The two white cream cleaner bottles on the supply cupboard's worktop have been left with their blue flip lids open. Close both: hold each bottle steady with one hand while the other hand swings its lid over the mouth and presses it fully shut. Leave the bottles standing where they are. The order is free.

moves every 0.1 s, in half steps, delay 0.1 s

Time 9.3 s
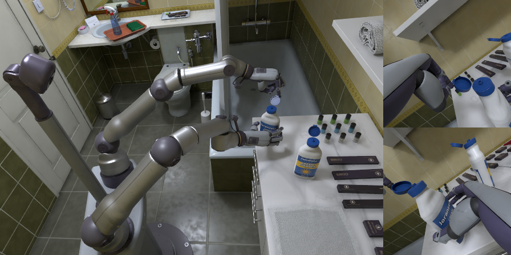C543 R561697453553534578583500444084t517501637i527601638m506602638r484603634 L572667472549587490415550517000t523452589i522448637m505464599r489469588

Rt500504500i499495500m500495500r500495500
Rt500504500i499495500m500495500r500495500
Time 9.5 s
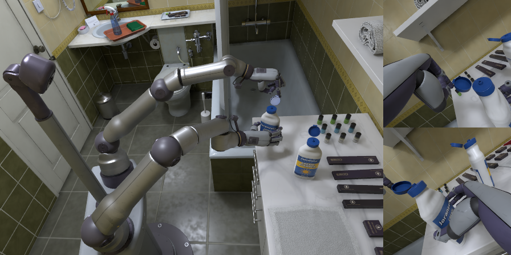C543 R561697453553534578583500444079t517503637i527599638m506598638r484600634 L572667472549587490415550517000t523452589i522448637m505464599r489469588

Rt500504500i500499500m500495500r500495500
Rt500506500i500496500m500498499r500494500
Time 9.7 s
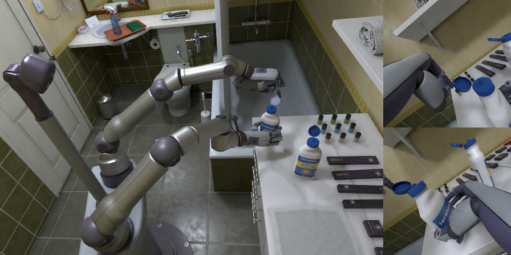C543 R561697453553534578583500444076t517505637i527597638m505597638r484597634 L572667472549587490415550517000t523452589i522448637m506464599r489469588

Rt501520499i499488500m500495499
Rt502534496i498480499m500490498r500498500
